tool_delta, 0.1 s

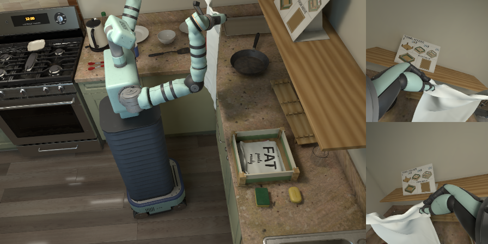R 111 762 1274, 4 46 89, 100 -1 -5, 0, tips 13 35 106, 18 41 105, 4 39 106. L 65 765 1484, 40 45 -80, -90 0 -44, 0, tips 14 -36 106, 18 -44 106, 4 -38 106. Base. Camera 2421, -5 76 65, 100 7 0

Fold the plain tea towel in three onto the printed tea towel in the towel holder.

R495506494500501500500t503528487i498482491m500491495 L504499508500499500500t502471486i498520491m500508495 B515470492
